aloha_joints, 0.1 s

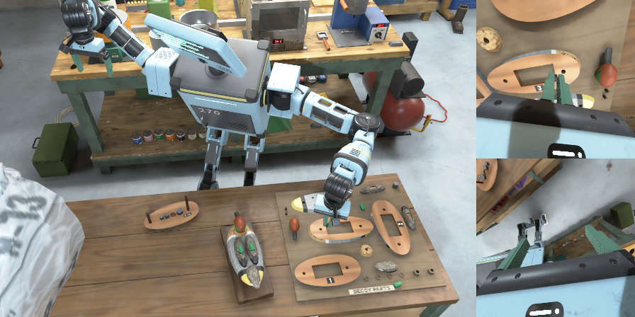R joints 36 130 29 98 -40 114 -153, 308 -392 444, 0 0 -100, 0 -100 0, 110. L joints 105 76 -75 94 86 -93 15, 476 505 72, 1 1 -100, -5 -100 -1, 7. Torso joints 398. Base. Camera 1264 416 1221, -65 -19 -74, -27 96 -1
[1.832, 1.327, -1.306, 1.647, 1.509, -1.623, 0.258, 0.06, 0.627, 2.267, 0.510, 1.706, -0.702, 1.994, -2.672, 1.00, 0.398, 0.000, 0.000, 0.000]

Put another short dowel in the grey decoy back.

[1.797, 1.432, -1.294, 1.852, 1.544, -1.614, 0.318, 0.00, 0.627, 2.267, 0.510, 1.707, -0.702, 1.993, -2.672, 1.00, 0.398, 0.000, 0.000, 0.000]
